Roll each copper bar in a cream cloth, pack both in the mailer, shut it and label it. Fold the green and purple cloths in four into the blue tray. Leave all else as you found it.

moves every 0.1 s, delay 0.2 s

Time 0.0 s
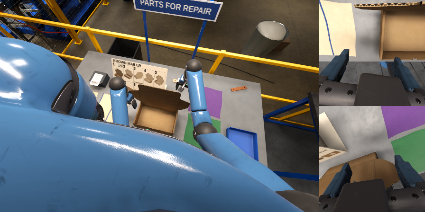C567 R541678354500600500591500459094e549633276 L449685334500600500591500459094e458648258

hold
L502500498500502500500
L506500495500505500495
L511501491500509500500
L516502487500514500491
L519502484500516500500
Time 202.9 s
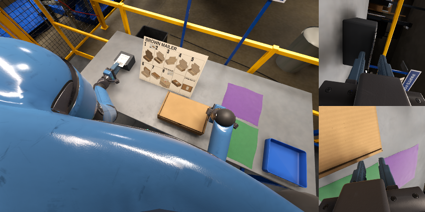C567 R576670315519588543536453581030e553649217 L423683415541507591503400506030e436641301

L500500500
hold
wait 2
L501500503501500499497
L502501506502500499494
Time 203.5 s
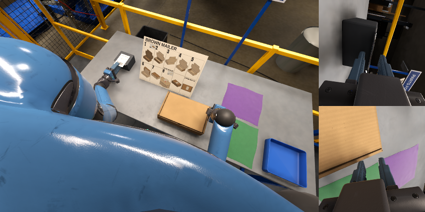C567 R576670315519588543536453581030e553649217 L423683415541507591503400506030e436641302

L502501506502500499500
L501501504502500499500
L500499502
hold
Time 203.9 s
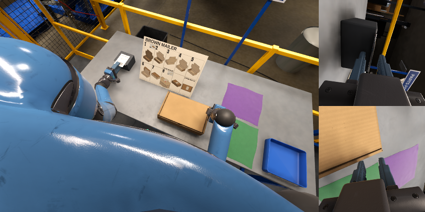C567 R576670315519588543536453581030e553649217 L424683417541504591501400504024e435640304

hold
L500500500500499500488
hold
hold
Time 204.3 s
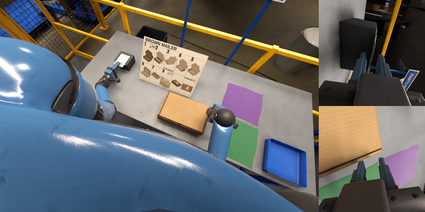C567 R576670315519588543536453581030e553649217 L424683417541503591501400503024e435639306

hold
L500500499500500500488
hold
hold
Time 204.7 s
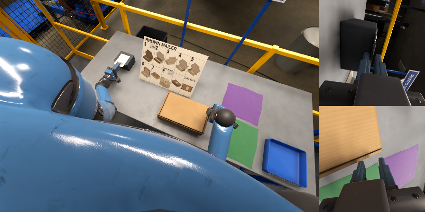C567 R576670315519588543536453581030e553649217 L424683418540503592501400503012e435639305

hold
hold
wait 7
L500500500498501501500
L500498500497501501500
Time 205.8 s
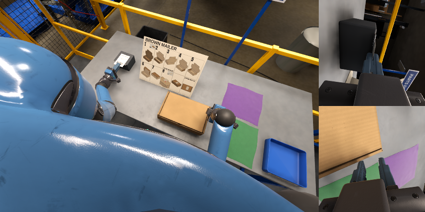C567 R576670315519588543536453581030e553649217 L424683418540503592501400502000e435639305

L500497500496501502500
L500495500496501502500
L500495500496500502500
L500495500495500502500
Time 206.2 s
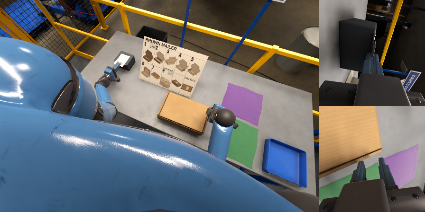C567 R576670315519588543536453581030e553649217 L424682418541507591503400506000e436640304

L500495500495501502500
L500495500496501502500
L500495500496500502500
L500495500496500502500
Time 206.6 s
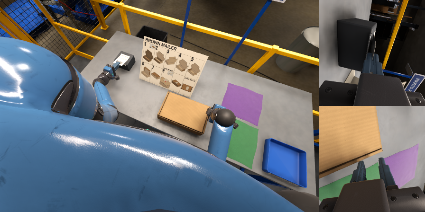C567 R576670315519588543536453581030e553649217 L424680418541515590506401513000e438642301

L500494500496501501500
L501495500496501501500
L501496500496500502500
L501496501496500502500
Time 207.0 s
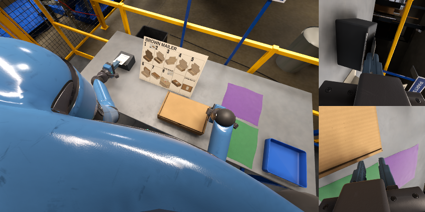C567 R576670315519588543536453581030e553649217 L424678418540521589509402520000e439642300

L501495501496500502500
L500495501496500502500
L500496501496500502500
L500495502496500502500
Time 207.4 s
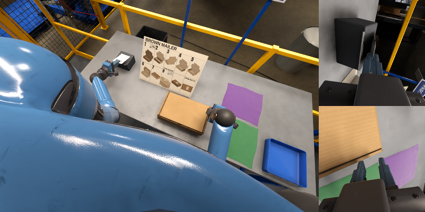C567 R576670315519588543536453581030e553649217 L424676418539528587511404526000e440643299

L501495501497500501500
L501494500498500501500
L500495500498500501500
L500495500498500501500
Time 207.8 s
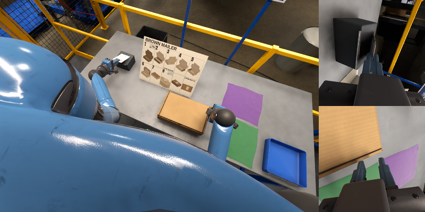C567 R576670315519588543536453581030e553649217 L424674419539534586514406531000e440643299

L500494500498500501500
L499494499
L499495499
L499495498
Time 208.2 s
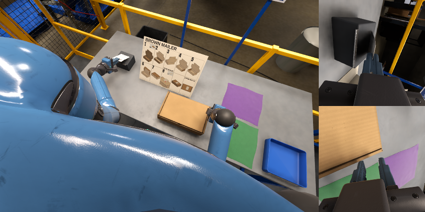C567 R576670315519588543536453581030e553649217 L424672419538537585515407534000e440643299

L499494498
L499495498
L500495498
L500497499
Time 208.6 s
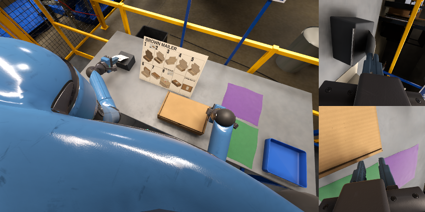C567 R576670315519588543536453581030e553649217 L424670418538538584515407535000e440643298

hold
hold
L502483496493500503500
L504468493487500506500
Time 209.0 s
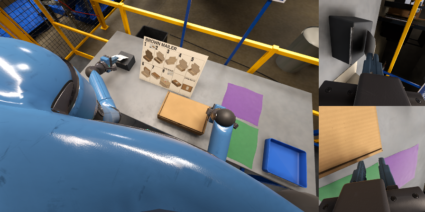C567 R576670315519588543536453581030e553649217 L424669418538538584515407534000e440643298

L502476495491500504500
L501492498497500501500
hold
hold
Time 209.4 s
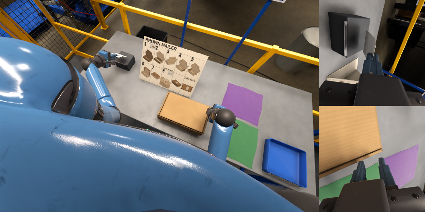C567 R576670315519588543536453581030e553649217 L425660416536549579520413545000e441643299

hold
B496496500
B490488500
B483479500
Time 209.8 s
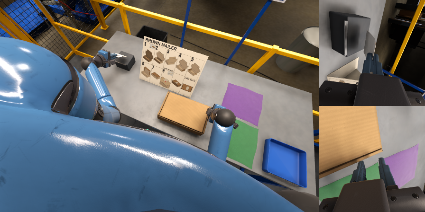C567 R576670315519588543536453581030e553649217 L425660416536550579520413546000e441643299

B476472500
B471467500
B469464500
B468462501
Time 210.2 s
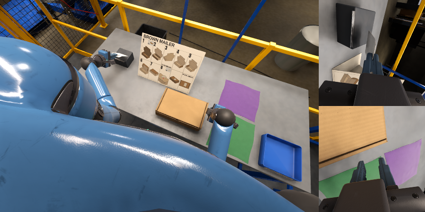C567 R577670314519588543536453581030e554649215 L425661415536550579520413546000e441643298

B469463501
B471466500
B475471500
B481477500
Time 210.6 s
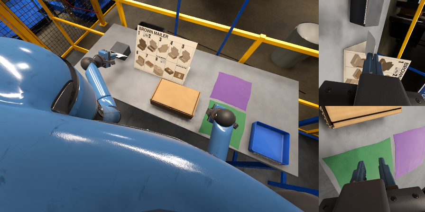C567 R576670315519588543536453580030e553649217 L425660416536550579520413545000e441643299

B487485500
L499503503499500500500 B494493500
hold
hold
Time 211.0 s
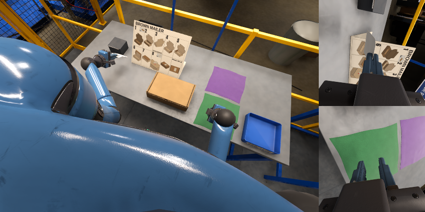C566 R576670315518588544536453580030e552649218 L425659416535550579520413545000e440643301

hold
L500498499
hold
hold
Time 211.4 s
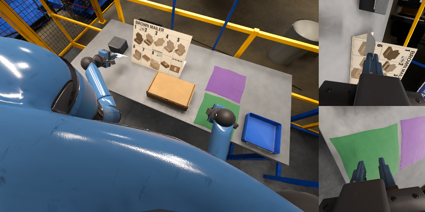C567 R577670314519588543536453581030e553649216 L425660415536550579520414546000e441643298

hold
hold
hold
R500500503499500501500 L506499496
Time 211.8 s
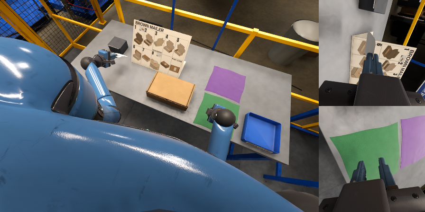C567 R576670315519588543536453580030e553649217 L425660416535550579520414546000e440643300

R501500507498500502500 L513498492499500501500
R501500512497500503500 L522497488498500501500
R501500516497500505500 L528497484498500501500
R500500517496500505500 L530497483498500501500
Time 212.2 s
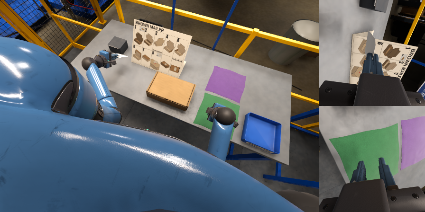C567 R577670316518589542537455581030e554649220 L428660414535551579521414547000e442644298

R500501517496499505500 L531498483498500501500
R500501517496499505500 L531498483497500501500
R499500515496500505500 L530498483497501501500
R498500515496500504500 L530498483498501501500
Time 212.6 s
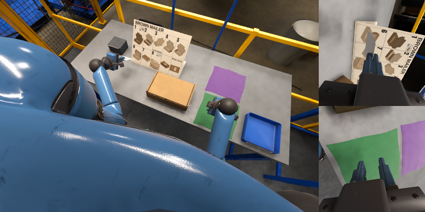C567 R577670324511592537539462584030e556649231 L440659407534554577522416550000e449647289

R498501515496500504500 L531499482498500501500
R498501515496500505500 L531500482498500501500
R498500514497499505500 L530500483
R498500514497499504500 L530500483499500500500
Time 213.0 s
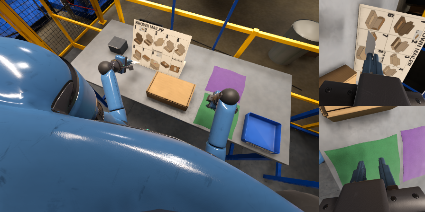C567 R576671331504595531542470586030e558648241 L454658399533558575524418553000e453648281

R498501514497499504500 L531500483499500500500
R498501515497499504500 L531500483499500501500
R498501515497500504500 L530500482499500501500
R497501514497500504500 L530500482
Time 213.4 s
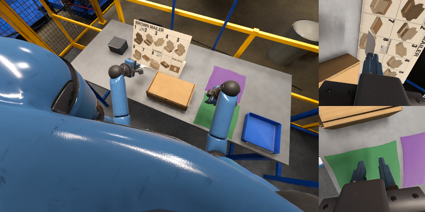C567 R575671337497597526542478588030e560645250 L468658392532560574524420554000e456649273

R497501513497499504500 L531500483499500500500
R496501512497499504500 L531500483
R495501511497499504500 L530500483499500501500
R494501510497499504500 L530500482
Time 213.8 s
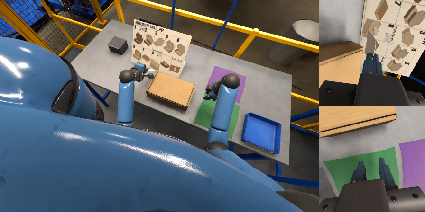C567 R574672343491597521543485589030e562642258 L481658384531561573525421556000e456649266

R493501509497499504503 L530500483499500500500
R492501508497500503500 L531501483
R491501508498500502500 L531502483
R491501508499499502495 L530502483
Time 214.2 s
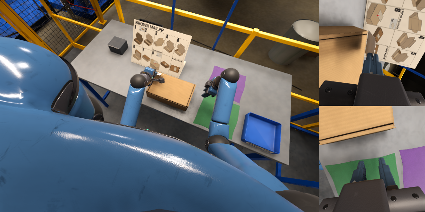C567 R571673348485598516542492590030e563640265 L495658376530562572526422557000e454649262

R490501507499499502494 L530503483
R490501507499500502500 L531504483
R489502507498500502500 L530504483501500499500
R489501506498499502500 L527504485
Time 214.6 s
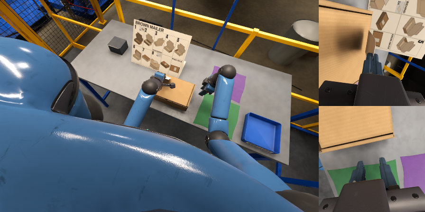C567 R567674352482597513541496591033e563638269 L509659369530562572526422557000e451649262

R491500505499499502500 L523504487
R493501503 L517503491500501500500
R495500502 L511501494
R498500501 L506500497
